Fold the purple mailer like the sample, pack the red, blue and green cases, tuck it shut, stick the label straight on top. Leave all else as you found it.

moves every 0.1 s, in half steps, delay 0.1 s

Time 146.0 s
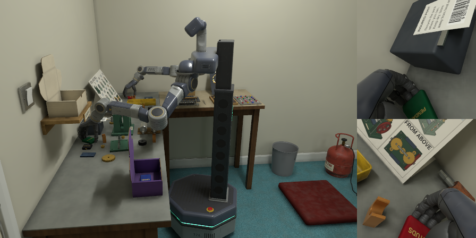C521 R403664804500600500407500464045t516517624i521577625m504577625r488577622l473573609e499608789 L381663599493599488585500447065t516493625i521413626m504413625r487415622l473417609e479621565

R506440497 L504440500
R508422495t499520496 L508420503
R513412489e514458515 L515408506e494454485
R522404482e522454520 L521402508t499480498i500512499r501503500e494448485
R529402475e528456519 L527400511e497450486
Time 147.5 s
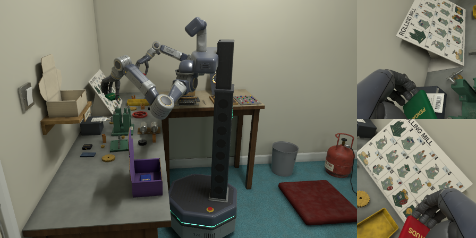C521 R437608773489599493415487450045t515517624i521576625m504577626r488577622l473573609e534591802 L418604621487599509561515422065t515493624i521414625m504413625r488416622l473417609e486605556

R574456438493488509500e548500501 L575450546514526502500
R572456438493488507500 L567456539512524501500
R570456438495488507500 L550466531510518501500
R561462447495488507500 L530480519506510499500e498496500
R546472461495490507500 L513492507504504500500e504496498
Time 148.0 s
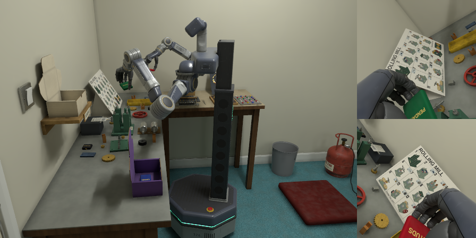C521 R456596757482598487422478442045t515517624i521576625m504577626r488577622l473573609e546592801 L433594631488597521546524414065t514493624i521414625m504413625r488416622l473417609e485604556

R530482477 Le502498500
R513492491
hold
hold
L502498500
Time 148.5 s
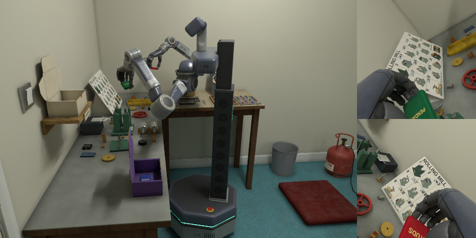C521 R459594754481597485423476441045t515517624i521576625m504577626r488577622l473573609e548593801 L433594631488597521546524414065t514493624i521414625m504413625r488416622l473417609e486604556

hold
hold
B499503501
B496509502
Lt501479498i500511500r499502500 B493515504
Rt498520496m501494498r501496499 B491521506
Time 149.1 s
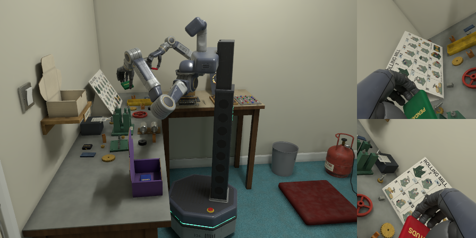C521 R459594750481597485424476440045t515517624i521576625m504577626r488577622l473573609e548593797 L434594627488597521546524415065t515493624i521414625m504413625r488416622l473417609e487604552

B489527508
B486532510
B483537511
B481542513
Rt501520496i499489498r500497499 B479547514
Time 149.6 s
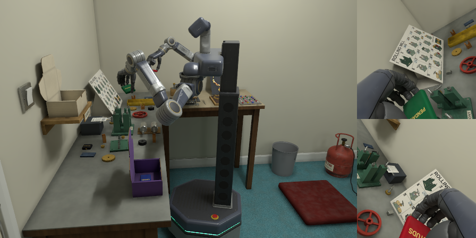C521 R461594727482597484426476437045t513517624i521576625m505577625r488577622l473573609e547593778 L440594603488597521550524417065t515493624i521413625m504413625r487416622l473417609e497604530

B477551515
B476554516
B474557517
R502498498 B473560518
B472563518
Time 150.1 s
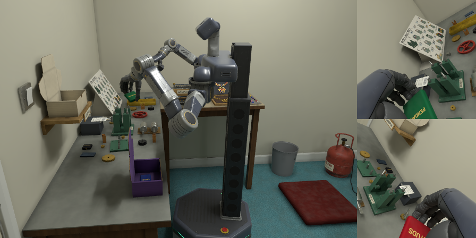C521 R464594693483597483430476433045t514517624i521576625m505577625r488577621l473573609e548593753 L451594568486597520554524420065t515493624i521413625m504413625r487416622l473417609e509604503

B471565519
B470566520
B470566520
Rt502521496 B470566519
B471565519
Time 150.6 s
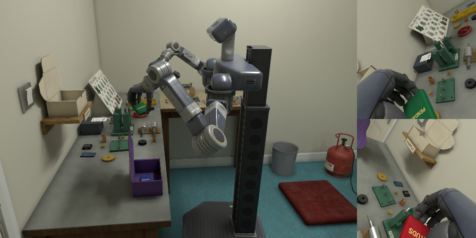C521 R473594644484597482435476428045t514517624i521576625m505577625r488577621l473573609e552593707 L470594519485597519560524424065t515493624i521413625m504413625r487416622l473417609e536604455

B471564519
B472562519
B472561518
B474558517
B475555516
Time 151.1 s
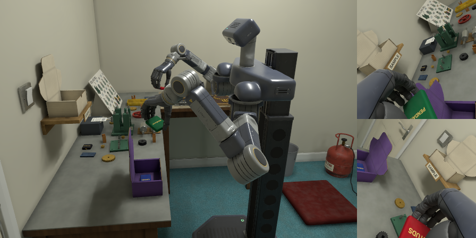C521 R484594603485597481441476423045t515517624i521576625m505577625r488577621l473573609e558593671 L489594477483597518566525429065t515493624i521413625m504413625r487416622l473417609e559604419

B477551515
B479547514
B482542513
B484537511
Lm500508499r501503500 B486532510
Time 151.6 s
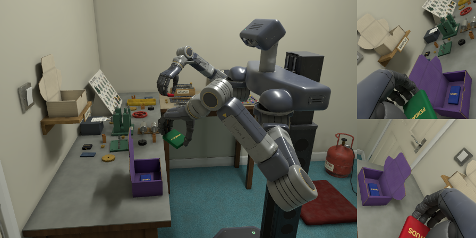C521 R493594575486597480444476420045t515517624i521576625m505577625r488577621l473573609e563593649 L504594450483597517569525432065t515493624i521413625m504413625r487416622l473417609e575604397

B488527508
B490521506
B493515504
B496509503
hold
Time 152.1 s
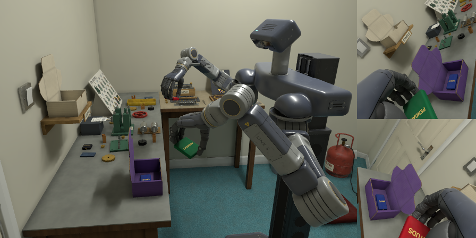C521 R499594561487597480446476419045t515517624i521576625m505577625r488577621l473573609e567593634 L513594436482597517571525434065t515493624i521413625m504413625r488416622l473417609e587604383

hold
hold
hold
hold
hold
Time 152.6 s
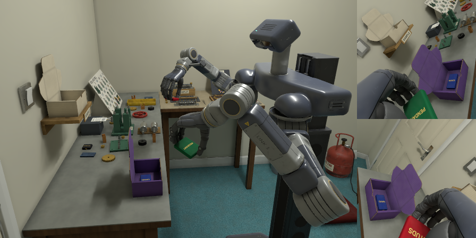C521 R498594561487597480446476419045t515517624i521576625m505577625r488577621l473573609e567593634 L513594437482597517571524434065t515493624i521413625m504413625r488416622l473417609e587604383

hold
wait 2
E495506
E485520
E476532
E478529
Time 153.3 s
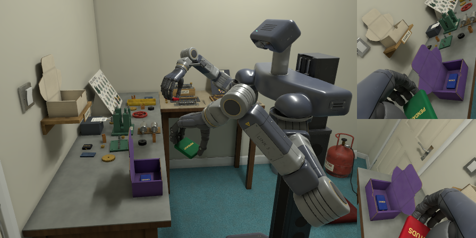C521 R498594561487597480446476419045t515517624i521576625m505577625r488577621l473573609e567593634 L513594437482597517571524434065t515493624i521413625m504413625r488416622l473417609e587604383

hold
hold
hold
hold
hold
hold
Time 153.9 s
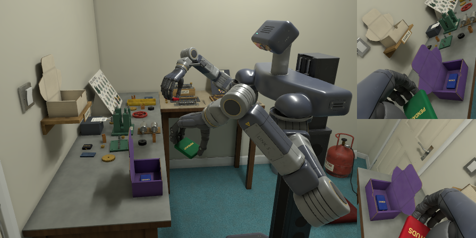C521 R498594561487597480446476419045t515517624i521576625m505577625r488577621l473573609e567593634 L513594437482597517571524434065t515493624i521413625m504413625r488416622l473417609e587604383

R491516491502492500500 L492512515498506500500
R478538479504482498500 L480526532494512501500
R461558471508474497500 L464542548492520501500
R452570466510470497500e432516478 L456552561490526501500
R452574460510466497500e427518471 L454558567488528501500
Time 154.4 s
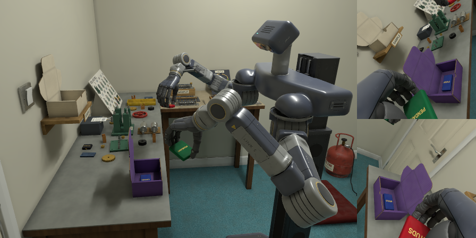C521 R491606555492598483461481410045t515517624i521576625m505577625r488577621l473573609e555596631 L506603446484598513561520423065t515493624i521413625m504413625r488416622l473417609e577606385

R454574460508466497500e426520465 L456558567488526503500
R454574460508466497500e423520456 L456558567490526503500
R454570462510468499500e429514455 L456558567490528501500
R463556469508474499500 L456558567488528501500
R476540479506482501500 L456558567488528503500e431500540
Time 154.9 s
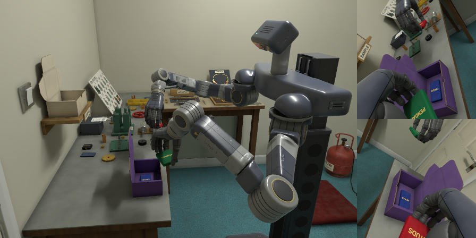C521 R478625545499600490490490401045t515517624i521576625m505577625r488577621l473573609e536601620 L493619464487599506538511408065t515493624i521413625m504413625r488416622l473417609e558608392

R491518491502490500500 L455556569490526503500e432498544
R500504498 L456556567490526503500e433502550
L458554567490524503500e435504557
L460552568492520501500e440506559
L462548566494514501500e449508558
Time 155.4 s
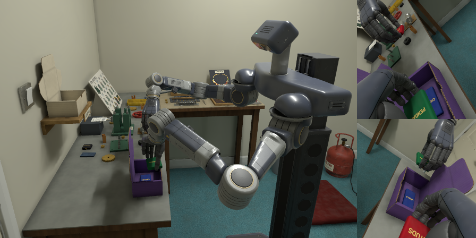C521 R477628544500600491495491401045t515517624i521576625m505577625r488577621l473573609e534602618 L480635483487599499515501401065t515493624i521413625m504413625r488416622l473417609e540609406

L466546564496508502500e457506553
L472544563e466510550
L477546556e474516545
L485556537e488524531
L494562515e500530516
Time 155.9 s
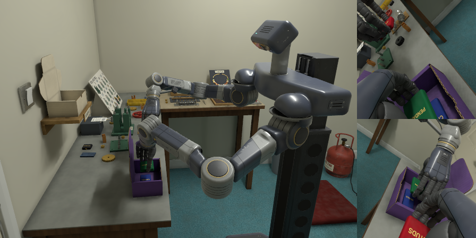C521 R477628544500600491495491401045t515517624i521576625m505577625r488577621l473573609e534602618 L472649498486599498512499401065t515493624i521413625m504413625r488416622l473417609e532612419

L500554502e507530507
L502542498e508524503
L502530498e506516503
L504520498
Rt502521496i500489498m499494499r500498500 L502508498
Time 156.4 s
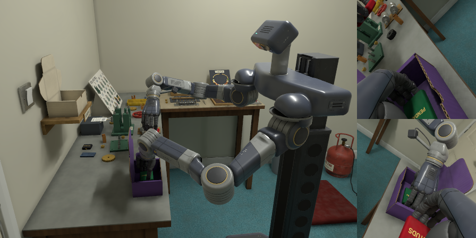C521 R477628544500600491495491401045t515517624i521576625m505577625r488577621l473573609e534601618 L472660499486599498512500401065t515493624i521413625m504413625r488416622l473417609e534618420

hold
L502500498
hold
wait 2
L502500496t500490500i500506500m500504499r500501500
Lt500501500i500501500m500501500r500501500
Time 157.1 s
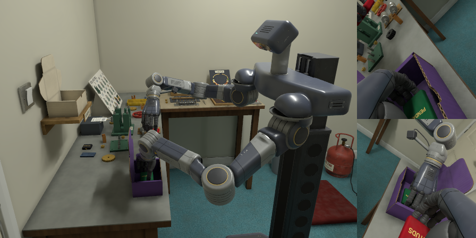C521 R477628544500600491495491401045t515517624i521576625m503577625r488577621l473573609e534601618 L472660499486599498512500401065t515493624i521413625m504413625r488416622l473417609e534618420

L503500494t500502500i500498500m500499500r500499500l500498500
L503496492t500502500i500497500m500497500r500497500l500497500
L505478489t500503500i500496500m500496500r500495500l500496500
R503498494 L510454485t500506500i500493500m500493500r500490500l500491498
R503502478502498500500 L519436474i500495500r500490500l500490498
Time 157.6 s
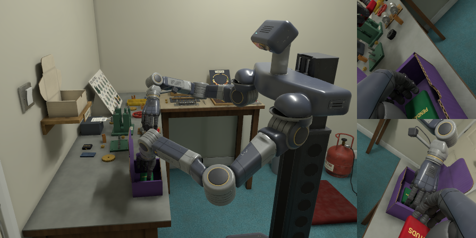C521 R477628544500600491494491401045t515517624i521576625m503577625r488577621l473573609e534601618 L473656496486599498512500401075t515498624i521408626m504408626r487410622l473411608e534616418

R503508456504494500500 L527428461504498498500r500494500e515474463
R502516430506490501500 L527432441509488493500e528480451
R501520411506488501500 L525438425516480488500e541494449
R500522403506488501500 L524446420518476484500e546502451
R500522403506488503500t500521496 L521454424520474482500e547506457
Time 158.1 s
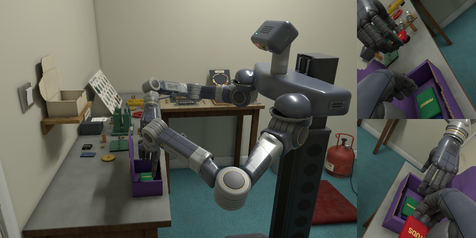C521 R477632525500600496503496400045t515517624i521576625m503577625r488577621l473573609e523601608 L480638480493600507525508403082t515502624i521405625m504405625r487404622l473405607e544613405

R499526407506488503500 L514468431520474482500e542510467
R494530415504490500500 L507478438520474484500e539514475
R489540428504494500500 L503486444520474484500
R483550442 L498492447518474484500
R486560462 L498494449518474484500
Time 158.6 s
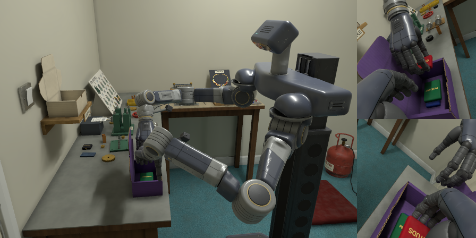C521 R474643504500600501511501401045t515517624i521576625m503577625r488577621l473573609e513602590 L481633464504597525550520416082t515502624i521405625m504405625r487404622l473405607e555617398

R492562479e495526477 L500494450520474484500
R497552492 L500494450520472484500
R500538500 L500494450518472484500e527508489
R502528502 L498494451520474484500e526504489
R502518502 L496496453520474484500e521508492
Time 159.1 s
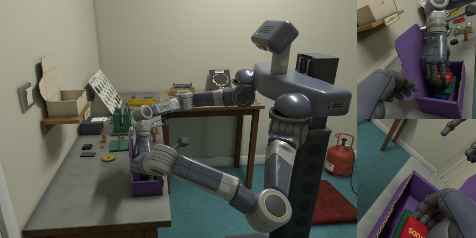C521 R472656500500600500511500401045t515517624i521576625m503577625r488577621l473573609e513608587 L481631451509589545573525436082t515502624i521405625m504405625r487404622l473405607e564621394

R502508502 L488498462520474484500
R502502502500498500500 L481498474518474484500
L471502486518474484500
L464504496520474484500
L460504501520474484500
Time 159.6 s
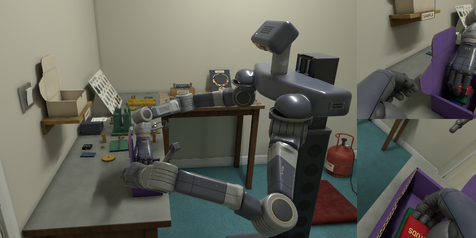C521 R472657501500600500512500401045t515517624i521576625m503577625r488577621l473573609e513609587 L474631444509577563589522461082t515502624i521405625m504405625r487404622l473405607e565624395

L460504501518472484500
L460504501518472484500
L462506501520474484500e489502509
L462506501520474486500e489502507
L462506501520472486500
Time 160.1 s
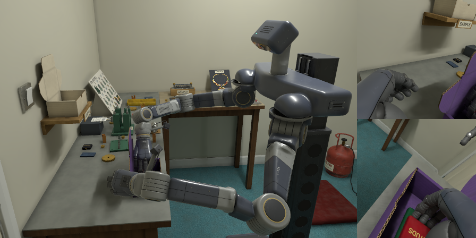C521 R472657501500600500512500401045t515517624i521576625m503577625r488577621l473573609e513609587 L462632445502563578598512488082t515502624i521405625m504405625r487404622l473405607e562625397

L461504503520472484500
L461504503518474484500
L469502502514480488500
L480502502511484493500
L490500501
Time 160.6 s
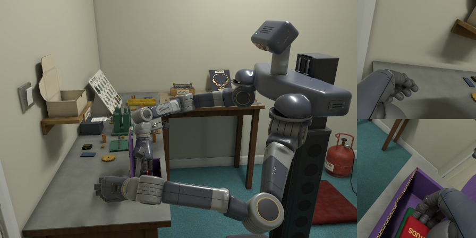C521 R472657501500600500512500401045t515517624i521576625m503577625r488577621l473573609e513609587 L453633446492551586600501509082t515502624i521405625m504405625r487404622l473405607e560626399

L500498502502498498500
hold
L502498500
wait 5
R502500502t499521496m501494499
hold
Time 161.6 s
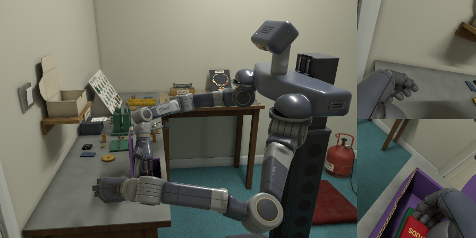C521 R472657501500600500512500401045t515517624i521576625m503577625r488577621l473573609e513609587 L452633445491550586599499511082t515502624i521405625m504405625r487404622l473405607e559627399

hold
R502502502 L476498517498498500500t500496500i500504500m500504500r500504500l500504502
R502506502 L451498534t500488500i500512500m500512500r500512500l500512502
R502510502 L461498554t500488500r500512500e459486521
R502512502 L486500563t500489500i500511500m500512500r500512500l499505500e482496512
